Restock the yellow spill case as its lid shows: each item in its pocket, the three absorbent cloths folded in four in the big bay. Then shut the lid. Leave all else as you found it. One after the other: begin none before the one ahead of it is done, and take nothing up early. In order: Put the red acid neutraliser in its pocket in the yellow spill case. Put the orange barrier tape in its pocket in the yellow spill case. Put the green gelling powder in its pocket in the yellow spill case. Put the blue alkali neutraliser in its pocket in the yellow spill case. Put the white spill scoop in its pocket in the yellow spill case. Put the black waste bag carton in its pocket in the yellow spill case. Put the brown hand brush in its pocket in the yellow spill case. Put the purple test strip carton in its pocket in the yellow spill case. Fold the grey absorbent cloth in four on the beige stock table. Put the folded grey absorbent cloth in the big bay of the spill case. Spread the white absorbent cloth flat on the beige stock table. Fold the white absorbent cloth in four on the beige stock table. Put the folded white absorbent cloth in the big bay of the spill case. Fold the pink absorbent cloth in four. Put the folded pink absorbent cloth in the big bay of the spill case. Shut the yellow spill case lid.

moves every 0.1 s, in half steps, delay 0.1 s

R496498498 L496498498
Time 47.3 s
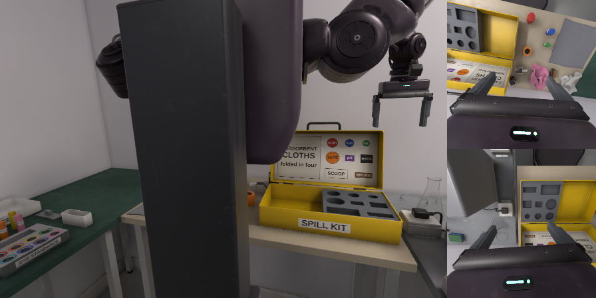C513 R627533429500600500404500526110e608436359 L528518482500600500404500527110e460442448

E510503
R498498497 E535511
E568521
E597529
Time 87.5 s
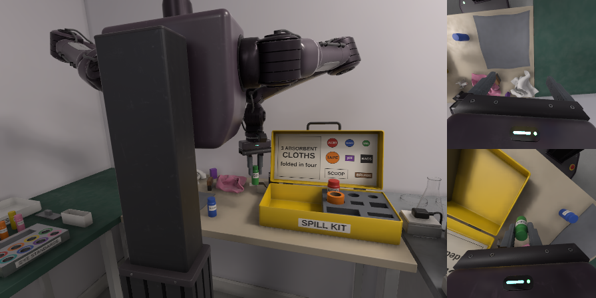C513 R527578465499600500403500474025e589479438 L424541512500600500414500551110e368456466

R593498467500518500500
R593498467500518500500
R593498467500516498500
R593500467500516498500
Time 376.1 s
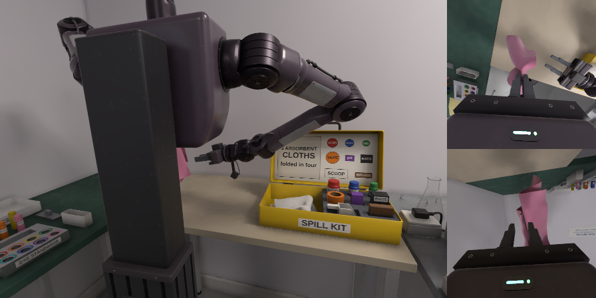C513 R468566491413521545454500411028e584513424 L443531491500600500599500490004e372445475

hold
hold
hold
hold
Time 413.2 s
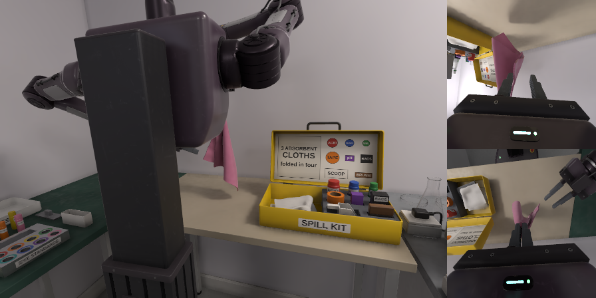C513 R494521498497600492406500535003e550444451 L466561502580547536459500591036e345493460

hold
hold
hold
hold
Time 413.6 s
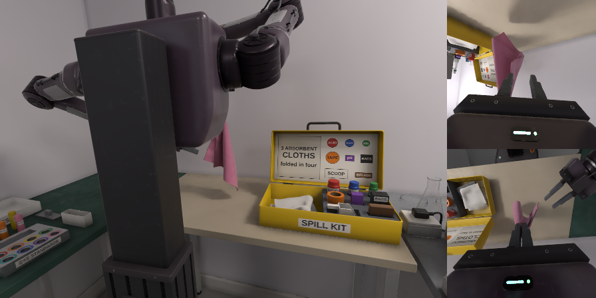C513 R494521498497600492406500535003e550444451 L466561502580547536459500591036e345493460

hold
hold
hold
hold
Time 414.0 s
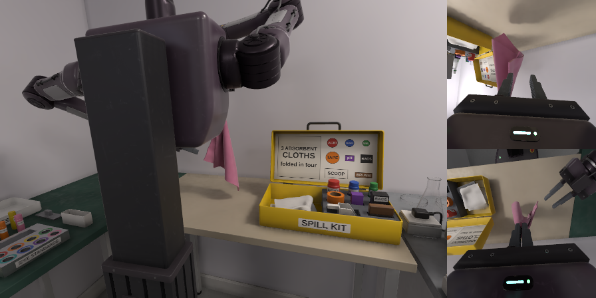C513 R494521498497600492406500535003e550444451 L466561502580547536459500591036e345493460

hold
hold
hold
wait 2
L505500491503496501500
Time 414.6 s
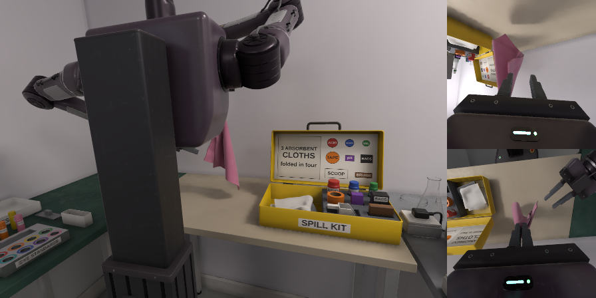C513 R494521498497600492406500535003e550444451 L466561502580547536459500591036e345493460

L509504486503490501500
L511506478500486500500
L514506475500484500500
L515508477500482500500e523522532
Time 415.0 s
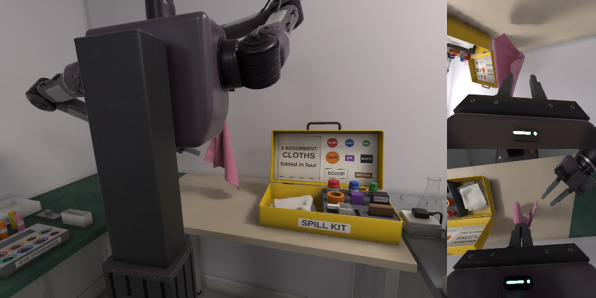C513 R494521498497600492406500535003e550444451 L468562499577547543451500587036e346494462

L515508479500482500500
L519510488500486500500
L522514496500490500500
L523514504
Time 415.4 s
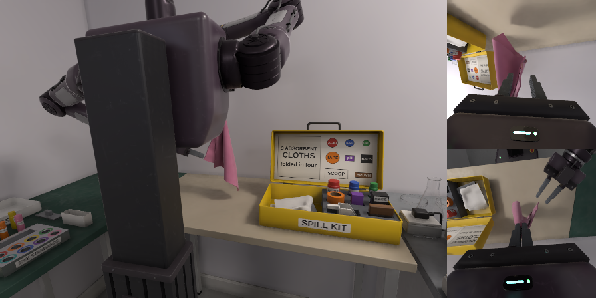C513 R494521498497600492406500535003e550445451 L471564496572547552441500581036e351500468

L523514510
L522512511
L519510510
L516508507
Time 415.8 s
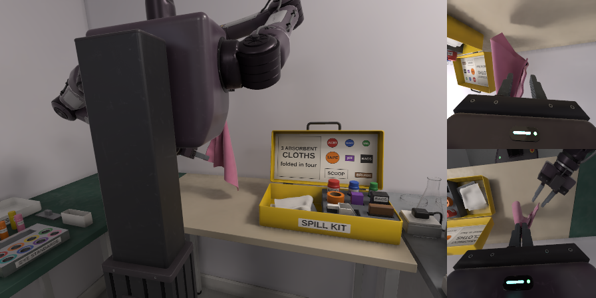C513 R494521498497600492406500535003e550444451 L476567498571547553440500580036e357504474

L512504504
L505502502
hold
hold
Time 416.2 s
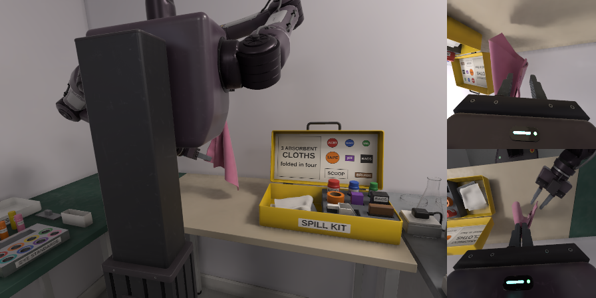C513 R494521498497600492406500535003e550444451 L478569500571547553440500580036e359506476

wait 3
L503500497500500500464
hold
L501498497
hold
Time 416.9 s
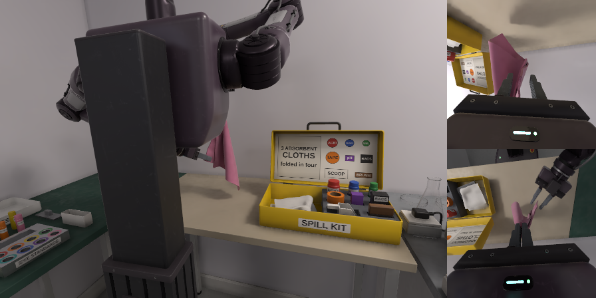C513 R494521498497600492406500535003e550444451 L478569500571547553440500580036e359506476

hold
hold
hold
hold
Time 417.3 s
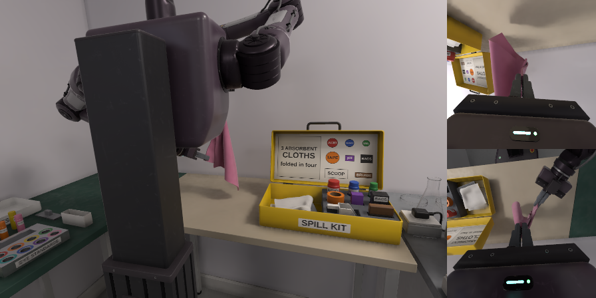C513 R494521498497600492406500535003e550444451 L478569500571547553440500580003e359505476

hold
hold
hold
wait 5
R503502492500492500500e496490495 L496496495500504504500
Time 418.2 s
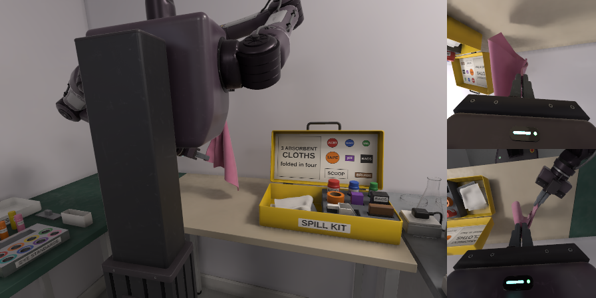C513 R494521498497600492406500535003e550444451 L478569500571547553440500580003e359505476

R506504489498484501500e492480490 L489492494497508510500
R507504484498478501500e490478487 L484488493494512513500
R506506483498474501500e488476485 L482488492493514516500
R508508482498470501500e486476486 L479488491492516518500
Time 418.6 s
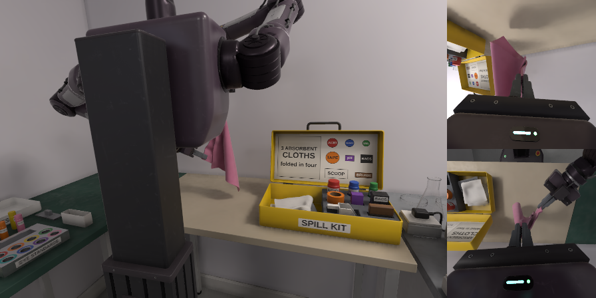C513 R495522496498599490402500522003e549441449 L475567499571554546446498584003e356501474

R508508482498470501500e486478486 L479488491492516518500
R509508484498470501500e488484492 L479488491491516516500
R509508484497470499500 L477486492491516516500
R509508484497470499500 L477486492492516518500
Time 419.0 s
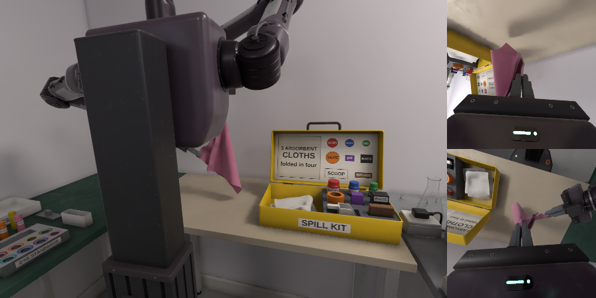C513 R497524493500599488400500499003e547436445 L470564498568565535457497590003e351493470

R509508484498470501500 L479486491492516518500
R509508484498470501500 L480486488492516518500
R509510484497470499500 L480486488492514518500
R509510484497470499500 L480486488492514518500
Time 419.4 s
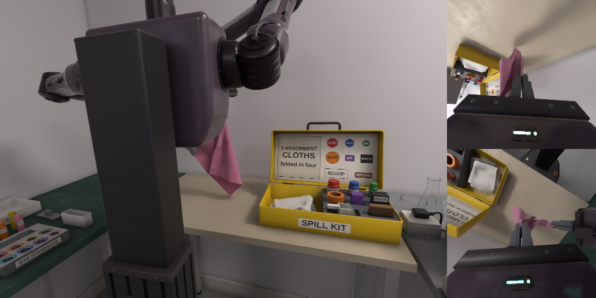C513 R498526490504599487403500476003e546435445 L465561496562575523468498595003e350488469

R506510483498470501500 L480486488494516517500
R506510483498470501500 L480486488497516519500
R507510484500470500500 L480486488497514520500
R508512482499470498500 L482486488499514520500
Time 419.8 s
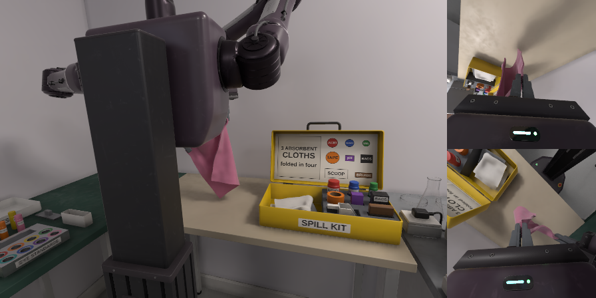C513 R500529487507599486411500454003e546434444 L460558494553584513479498598003e351485471

R507516480499470498500 L484488487499514520500
R506518478499470498500 L484486487499514520500e525474525
R505518479499470498500 L482486488499514520500
R505520481500470500500 L483486485499514520500
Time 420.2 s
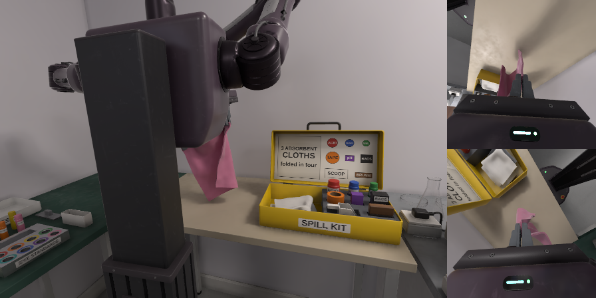C513 R501533483511599488424501435003e545434444 L456555492541591507490497599003e355480475

R505520481498470501500 L483486485501514519500
R505520481497470499500 L483484485502514521500
R503520480499470498500 L484484487500514522500
R503520481499470498500 L484484487499514520500
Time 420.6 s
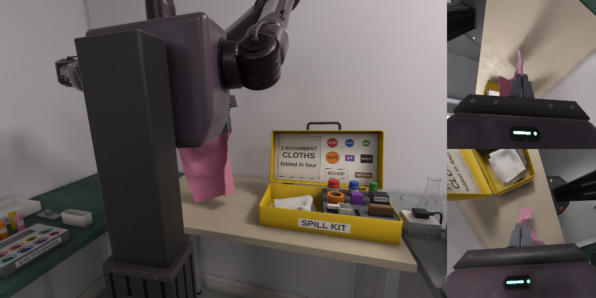C513 R502538479515598489441500419003e545434444 L452552489527596504501496600003e360475480

R503520481499470498500 L483484485499512520500
R503520481500470500500 L483484485499514520500e533466517
R505518481500470500500 L483484485499514520500e535452512
R505518481499472498500 L484486487500512517500e535452506
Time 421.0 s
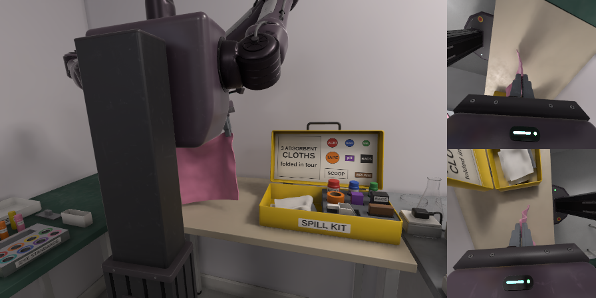C513 R502542476518598493462500408003e544434445 L448549487512599501511497599003e366469484

R502516484499476498500 L487486488500512515500e529456503
R501512487500480500500 L487488490499510513500e527464502
R503508490500486500500 L491492493500506511500e522474502
R502504495500492500500 Le513488501
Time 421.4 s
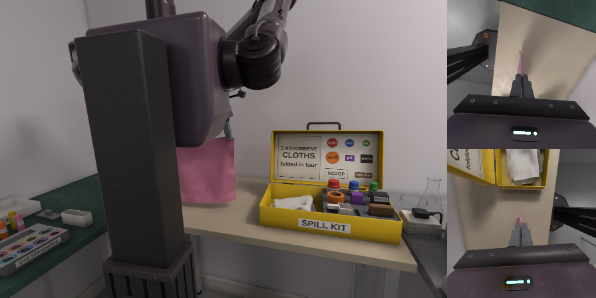C513 R503546473520598495478500402003e543434445 L444547485501600500519499598003e372459484

hold
L500498496500502500500
hold
L499498498
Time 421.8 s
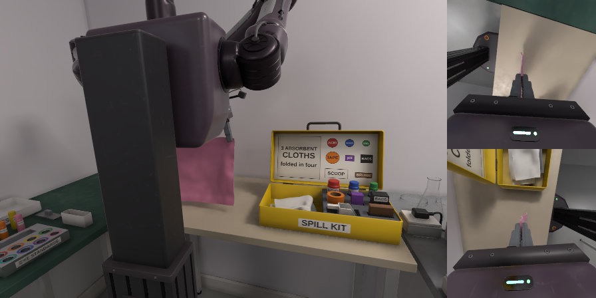C513 R503546473520598496480500402003e543434445 L444546484500600500520500598003e373458484

hold
hold
hold
hold
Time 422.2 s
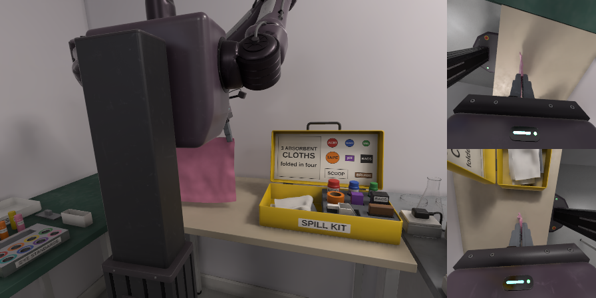C513 R503546473520598496480500402003e543434445 L444546485500600500520500598003e373458484

hold
hold
hold
hold
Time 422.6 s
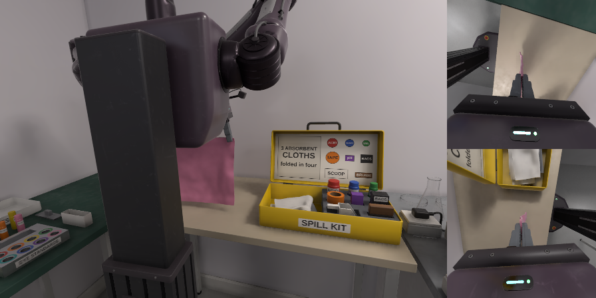C513 R503546473520598496480500402003e543434445 L444546485500600500520500598003e373458484

hold
hold
hold
hold
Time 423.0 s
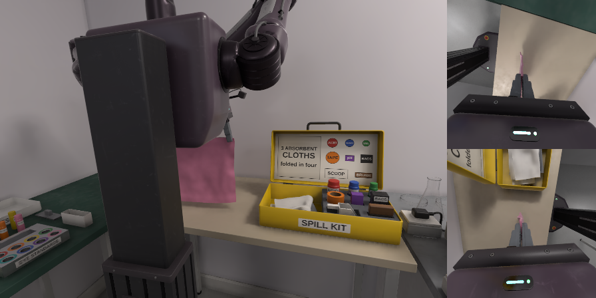C513 R503546473520598496480500402003e543434445 L444546485500600500520500598003e373458484

hold
hold
hold
hold
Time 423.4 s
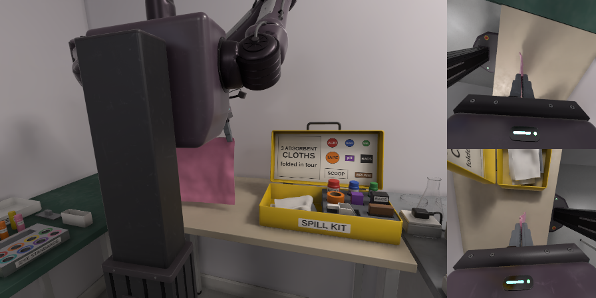C513 R503546473520598496480500402003e543434445 L444546485500600500520500598003e373458484

hold
hold
hold
hold
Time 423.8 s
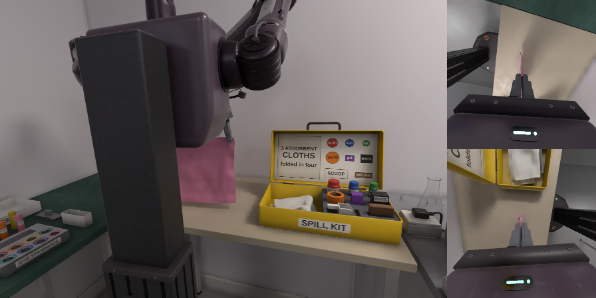C513 R503546473520598496480500402003e543434445 L444546485500600500520500598003e373458484

hold
hold
hold
hold
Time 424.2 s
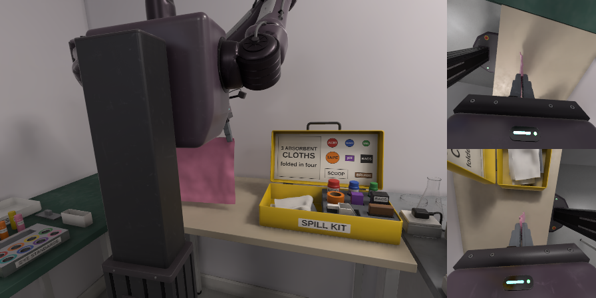C513 R503546473520598496480500402003e543434445 L444546485500600500520500598003e373458484

hold
hold
hold
hold
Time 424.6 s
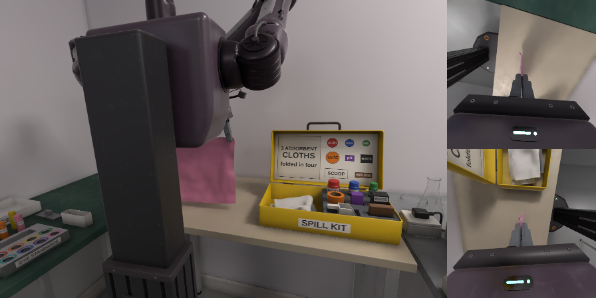C513 R503546473520598496480500402003e543434445 L444546485500600500520500598003e373458484

hold
R503508503 L503510503e510492503
R504520511 L504522509e517488504
R507528519502500499500 L505530517e516498509
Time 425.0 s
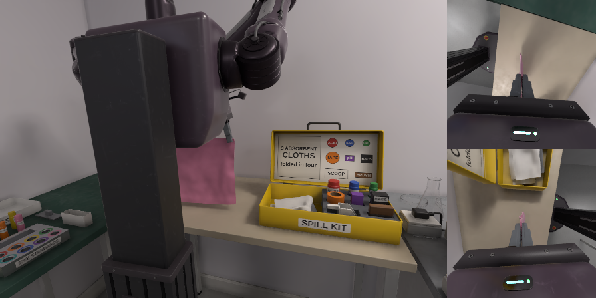C513 R503548474520598496480500402003e543434446 L444548485500600500520500598003e374457484

R508532525 L504534522500500500500
R507532529e481518523 L505536524
R508530531 L507534528
R510526530 L508528531500500500500
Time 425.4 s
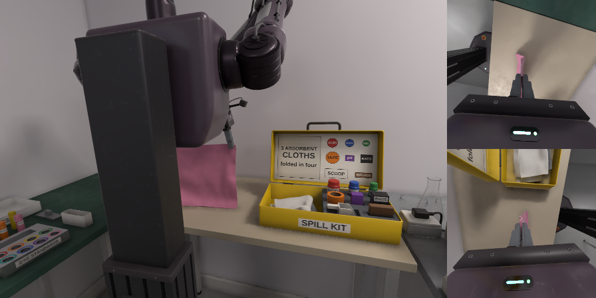C513 R504555480520598496480500402003e540438451 L445556491500600500520500598003e377458487

R511524532 L509526533
R509526533 L507526534
R509526533 L507526534
R508526531e493532524 L509526533
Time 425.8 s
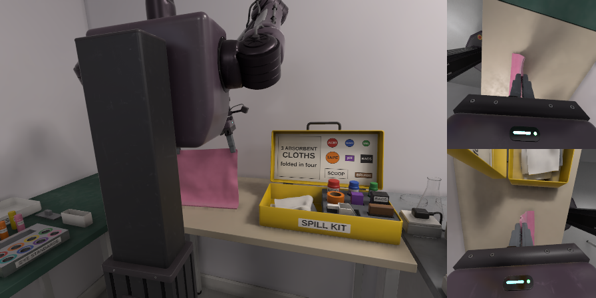C513 R506561488520598496480500402003e538443455 L447562499500600499520501598003e380462490

R510528530e501542525 L508528531e519522516
R510530530e506548526 L508530531
R510530530e506552526 L507530529
R509530529e505550524 L507530529
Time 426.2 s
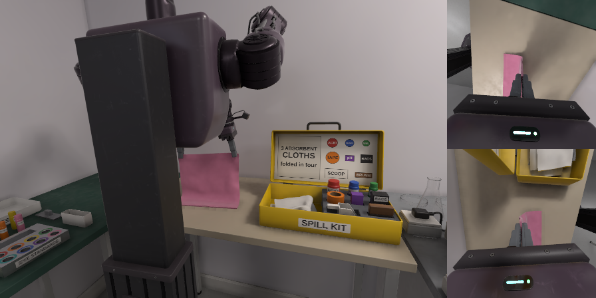C513 R507568496520598496480500402003e538451460 L449569507500600499520501598003e384466493

R509530529e502550521 L505530530
R507530528e501550519 L505530530
R507530528e498550518 L505532530
R509530529e491542516 L507532529
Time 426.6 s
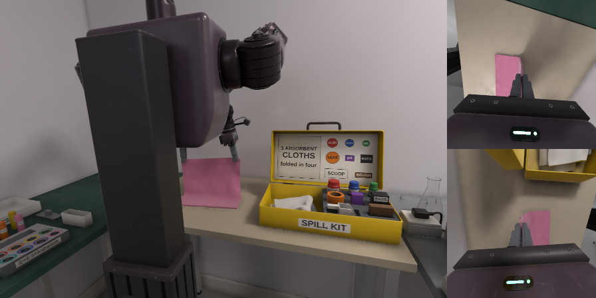C513 R509575503520598496480500402003e540461464 L450577514500600499520501598003e388470495

R509532529e487542516 L507532528
R508532527e491546514 L507532528
R508532525e488546513 L507532528
R508528525e481536512 L506528526
